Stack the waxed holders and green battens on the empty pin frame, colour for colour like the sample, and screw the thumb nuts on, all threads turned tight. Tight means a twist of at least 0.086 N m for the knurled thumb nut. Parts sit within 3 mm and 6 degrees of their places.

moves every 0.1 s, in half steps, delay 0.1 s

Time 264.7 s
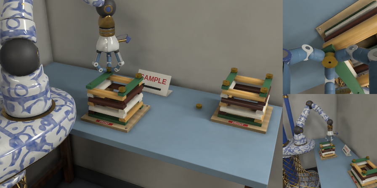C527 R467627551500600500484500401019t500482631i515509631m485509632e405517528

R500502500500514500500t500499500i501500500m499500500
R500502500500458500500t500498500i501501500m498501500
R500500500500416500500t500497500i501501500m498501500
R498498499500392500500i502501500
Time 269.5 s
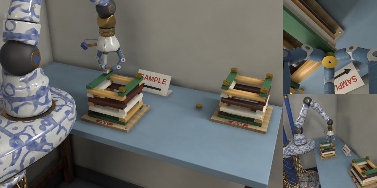C527 R467628551500600500542500591019t500482631i515508632m485508632e424508512

R497498501500620500500
R497498501500620500500
R499500502498620499500
R497500501498618499500
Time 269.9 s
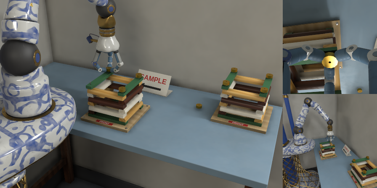C527 R467628551500600500597500524019t500482631i515508632m485508632e419510516

R499498502500620500500
R499498502500620500500e469512523
R499500502498620499500
R499500502498620499500
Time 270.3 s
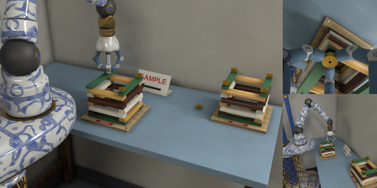C527 R467628551499600500586501449019t500482631i515509632m485508632e414511519

R500498500498620499500
R500500500498620499500
R499500502498616499500t500503498i493497496m506497496e461526534
R499498502500600500500t500501500i497499499m502499499
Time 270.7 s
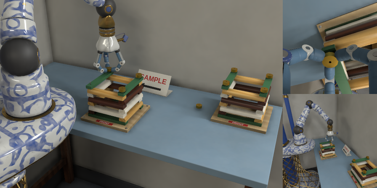C527 R467628551500600500503500400019t500482631i515509632m485508632e406517527

R500498500500572500500t500499500i500501500m499500500
R500500500500514500500t500498500i501500500m499500500
R500500500500456500500t500498499i501500499m498501499
R500498500500412500500t500497500i502501500m498501500
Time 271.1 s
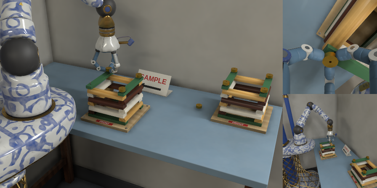C527 R467627552500600500466500406022t500481632i517510633m484509632e404519529

R500498500500390500500t500498500i502501499m498502500
R500496500501380498500
R501496498500380500500
R501498498500380500500i501500500m499501500e528484473
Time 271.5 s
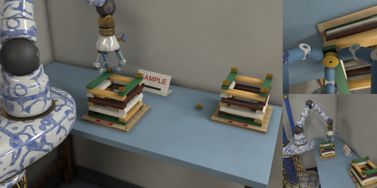C527 R467627552500600500539500408027t500479631i519511632m482510632e410514523

R502498501502380501500t500499501
R500498500502380501500
R500498500500380500500t500499501
R500500500500380500500m500500501
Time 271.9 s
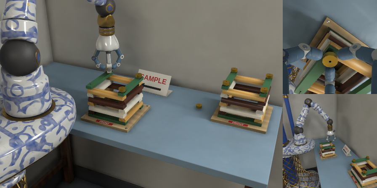C527 R467627551500600500599500484028t500478632i519511632m481511632e417510516

R500500500500380500500
R501500498500382500500
R500498500499382502500
R500498500499380502500e516496489
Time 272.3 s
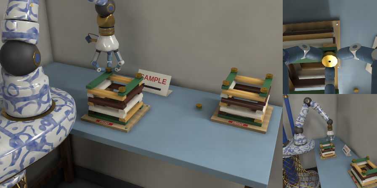C527 R467627551501600500574500567029t500477633i519511632m481511633e423508512

R500500500500380500500
R498500499502380501500
R500500500500380500500
R502500501500380500500
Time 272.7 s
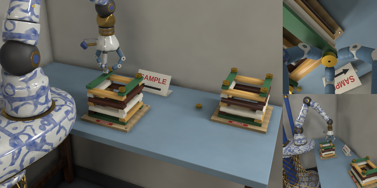C527 R467627551500600500495500600029t500477633i519511632m481511633e426507509

R500500500500380500500
R501498498500380500500
R501498498500380500500
R500500500500380500500
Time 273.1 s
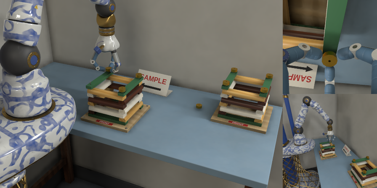C527 R467627551500600500418500558029t500477633i519511632m481511633e430507506

R500502500500382500500
R500502500499380502500e513500494
R500502500499384502500t500503500i498499501m503498500
R500502500500400500500t500505500i496498501m505497500
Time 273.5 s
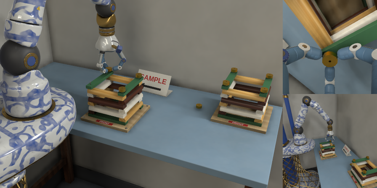C527 R467627551500600500401500484029t500477633i519511632m481511633e433507505

R500500500502424501500t500505500i496498500
R500500500500456500500t500504500i495497500m505497500
R500500500500484500500t500499500i499499499m502500499
Rt500501498i496497497m505498496
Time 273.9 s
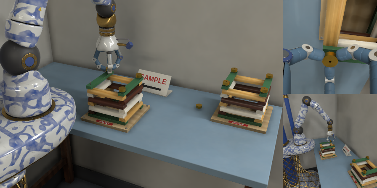C527 R467627552500600499426500432021t500482633i516510634m484509634e435507503

Rt500504496i492495494m508496494
R500500500500506500500t500506496i490494493m510495493
R500500500500530500500i491495494m509495494
R502498501500560500500
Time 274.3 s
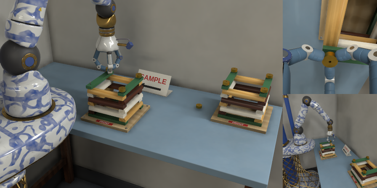C527 R467628552500600500425500433019t500482631i516509632m485508632e435507503

R502498501500590500500
R500498500500610500500i492495495
R500498500500618500500
R500498500498620499500
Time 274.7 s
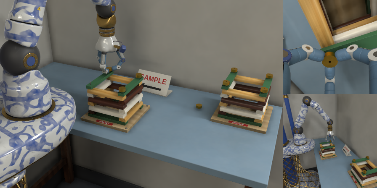C527 R467628552500600500401500488019t500482631i515509632m485508632e433507505

R501498498498622499500
R501498498500620500500e478500516
R501498498500620500500
R498498499500620500500
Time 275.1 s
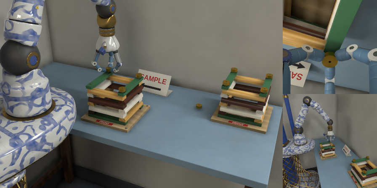C527 R467628552500600500437500577019t500482631i515509632m485508632e428507509

R498498499500620500500
R498498499498620499500
R498498499498620499500
R498498499500620500500
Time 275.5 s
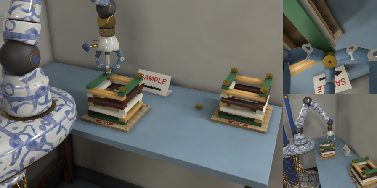C527 R467628552500600500510500600019t500482632i515509632m485508632e425508511

R498498499500620500500
R498498499500620500500m508494494e473506518
R498498499500620500500
R497498501500620500500
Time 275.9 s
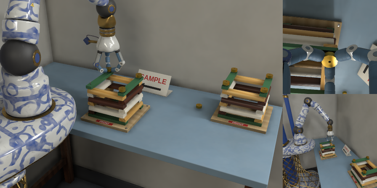C527 R467628551500600500589500545019t500482632i515509632m485508632e420509515

R497498501498620499500
R497498501498620499500
R497498501500620500500
R497498501501620498500e464516526
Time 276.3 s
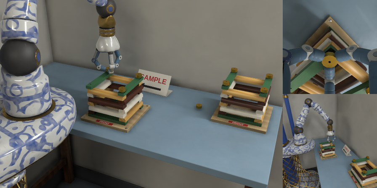C527 R467628551500600500591500459019t500482632i515509632m485508632e415511519

R499498502498620499500
R499498502498620499500
R499500502498620499500
R499500502500618500500t500504498i494496496m506495496
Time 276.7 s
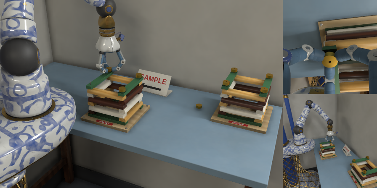C527 R467628551500600500525500403019t500482632i515509632m485508632e407516526

R499498502500600500500t500501499i498498499m502498499
R499498502498570499500t500499500i500501500m499500500
R499500502498514499500t500499500i501501500m499501500
R500500500500456500500t500498499i501501499m498501499e509492492
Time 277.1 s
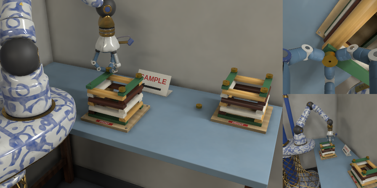C527 R467627551500600500465500406021t500482632i516509633m484509633e403519529

R500498500500414500500t500497499i501500499
R500498500500390500500t500497500i502500499m498501500
R500496500500380500500
R501496498502380501500m498501500
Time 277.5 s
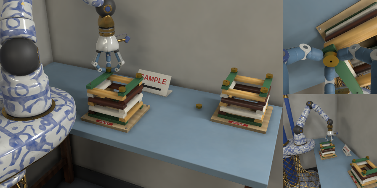C527 R467627552500600500529500404026t500478631i518511632m482510632e409514524

R501498498502380501500
R502498501500380500500t500500501i501500501m499501500
R500498500500380500500
R500498500502380501500t500500501e524490478
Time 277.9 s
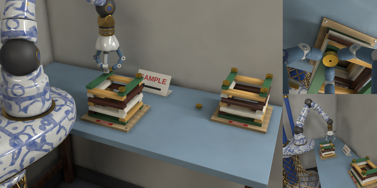C527 R467627552500600500593499463028t500478632i519511632m481511632e416510517

R501500498500380500500
R500500500500380500500
R500500500500380500500
R500498500499380502500
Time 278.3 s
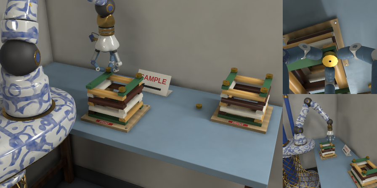C527 R467627551501600500587499549029t500478633i520511633m481511632e421508513

R500498500499382502500
R500500500500382500500
R500500500502380501500
R500500500502380501500
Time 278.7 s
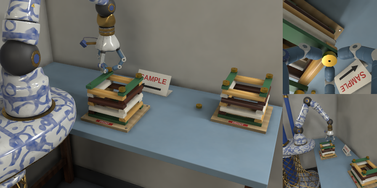C527 R467627551500600500528500596029t500478633i520511633m481511632e424508511

R502500501500380500500
R500498500500380500500e513500492
R500498500500380500500
R500500500500378500500
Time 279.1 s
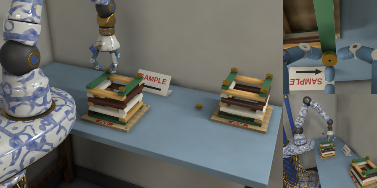C527 R467627552500600500434500575029t500478633i520511633m481511632e429507507

R501500498500380500500
R501500498500382500500
R500500500500380500500
R500502500500384500500t500503500i497499500m502499500
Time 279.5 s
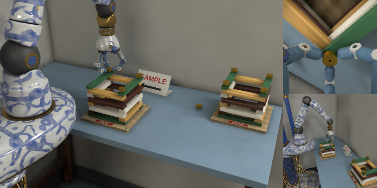C527 R467627551500600500400500495029t500478633i520511633m481511632e433507504

R500502500500400500500t500505500i495498500m504498500
R500502500500424500500t500505500
R500500500500458500500t500504500i495497500m504498500
Rt500499499i500500499m504498500
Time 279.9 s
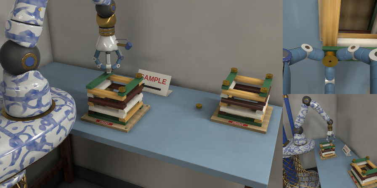C527 R467627552500600500422500437022t500482633i517510633m483509632e435507503

Rt500500498i497498497m502499498
Rt500504497i494496495m506497496
R500500500500504500500i493495496
R500500500500528500500i493496496
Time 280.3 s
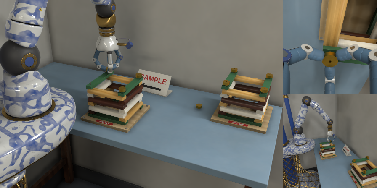C527 R467627552500600500426500433020t500482632i516509632m485509632e435507503

R500500500500560500500
R500500500500590500500m506496496e481500513
R500500500500610500500t500504498i492496496
R500498500500618500500t500505497i491496495m507495495
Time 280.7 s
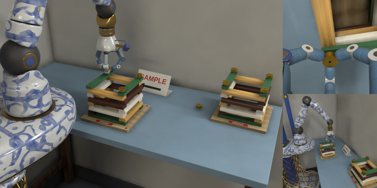C527 R467627551500600500405500467019t500482632i516509632m485509632e433507504

R500500500500620500500
R500500500500620500500
R500498500500622500500m508496495
R500500500498620499500
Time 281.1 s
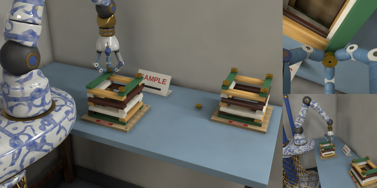C527 R467628551500600500415500552019t500482632i515509632m485508632e430507507

R500500500498618499500
R499498502500620500500e477502518
R500498500500620500500
R500500500500620500500
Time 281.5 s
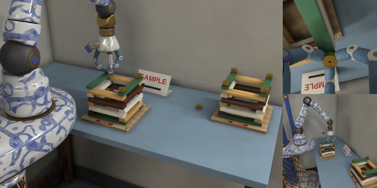C527 R467627551500600500498500600019t500482632i515509632m485508632e425508511

R500500500500620500500
R500498500500622500500
R500500500500622500500
R500500500498620499500e472508520
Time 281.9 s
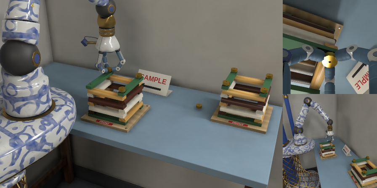C527 R467628551500600500577500564019t500482632i515509632m485508632e421509514

R500498500498620499500
R500500500500620500500
R500500500500620500500
R498498499500620500500e468512527
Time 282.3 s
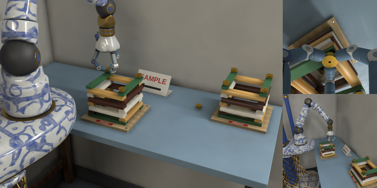C527 R467628551500600500598500480019t500482632i515509632m485508632e416511518

R498500499498620499500
R500500500498620499500
R500500500498620499500t500505498m508494495
R500500500500620500500
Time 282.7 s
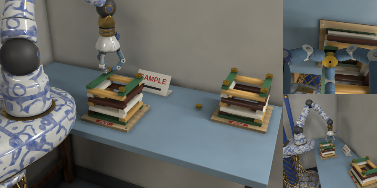C527 R467628551500600500556500417019t500483632i515509632m485509632e410514523

R497500501500618500500t500504498i493497496m506496496
R498500499498600499500t500501499i498499499m502499499
R499500502498572499500t500499500i501500500m500501500e473524523
R499500502500514500500t500499500m499501500
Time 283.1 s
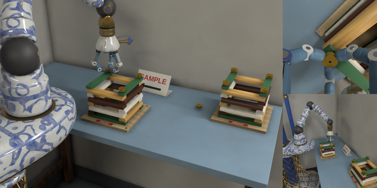C527 R467627551500600500469500405020t500482632i516509633m485509632e403520530

R500500500500456500500t500498500i501501500m498501500
R501498498500412500500t500497500i501501500m498501500
R500496500500390500500t500497499i502501499m497501499
R500496500500382500500m498501500
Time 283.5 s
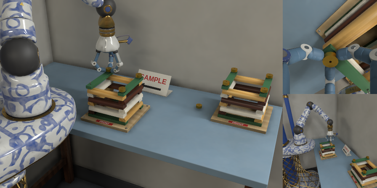C527 R467627552500600500507500400025t500479632i518510633m483510632e407516526

R500496500500380500500t500499500
R501498498502380501500
R501498498502380501500e527484475
R500498500502378501500t500500501
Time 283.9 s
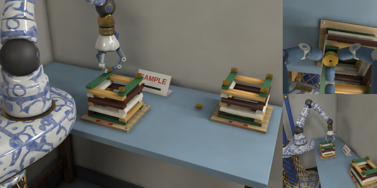C527 R467627552500600500575500434028t500478632i519511632m481511632e412512521

R499500502500380500500
R500500500500382500500
R501498498500380500500
R501498498500380500500
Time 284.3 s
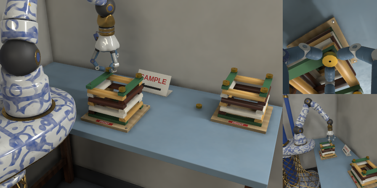C527 R467627552500600500599500517028t500478633i519511632m481511632e418510516

R500500500500380500500
R500500500499380502500
R500498500499380502500
R502498501502380501500
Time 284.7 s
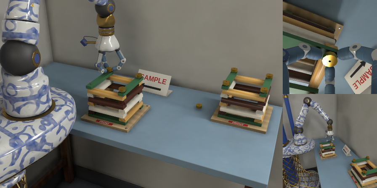C527 R467627551500600500538500592028t500478633i519511632m481511632e424508511

R500500500502380501500e514498490
R500500500500380500500
R500500500500380500500
R500500500500380500500
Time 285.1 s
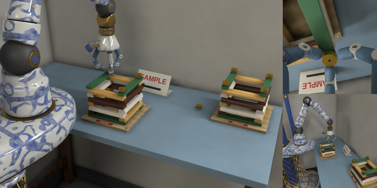C527 R467627552500600500461500592028t500478633i519511632m481511632e427507509

R500500500500380500500
R500500500500380500500
R501500498500380500500
R501500498500380500500
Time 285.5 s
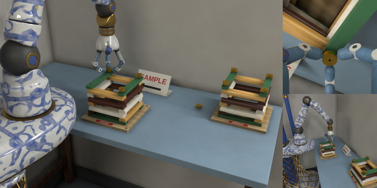C527 R467627552500600500404500528028t500478633i519511632m481511632e431507506

R500502500500384500500t500503500i498499501m502499501
R500502500500400500500t500505500i496498501m504498501
R500502500500424500500t500505500m504498500
R500500500500458500500t500504500i495497500m505497500
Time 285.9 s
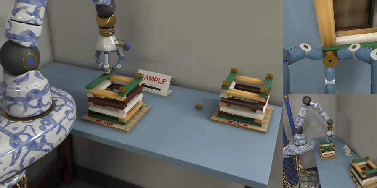C527 R467627552500600500419500442023t500481633i517510633m483510633e435507503

R498500499500486500500t500499499i499499499m501500499
Rt500501498i496497497m504498497
Rt500505496i493496494m508496494
R500500500500502500500t500508495i489494493m511495493
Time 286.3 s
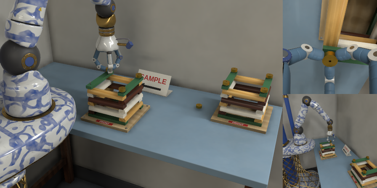C527 R467627551500600500426500432021t500481633i516509633m484509633e435507503

R500498500500512500500t500510494i487493491m513493491
R500498500500528500500i486492490
R500498500500562500500m513494491e487500508
R500498500500594500500
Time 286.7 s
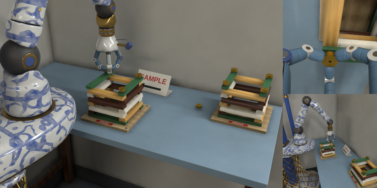C527 R467628552500600500420500440018t500483632i515508632m485507632e435507503

R500498500500610500500
R501498498500612500500
R500498500500612500500
R500498500500612500500
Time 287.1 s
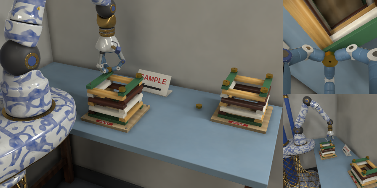C527 R467628552500600500401500511018t500483632i515508632m486508632e432508506

R498498499500612500500e478500514
R498498499500612500500
R498498499498612499500
R498498499498612499500
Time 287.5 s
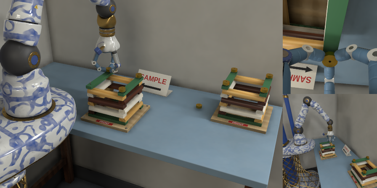C527 R467628552500600500451500587018t500483632i515508632m486507632e427508509

R498498499500612500500
R498498499500612500500
R498498499500612500500
R497498501500614500500e475504517
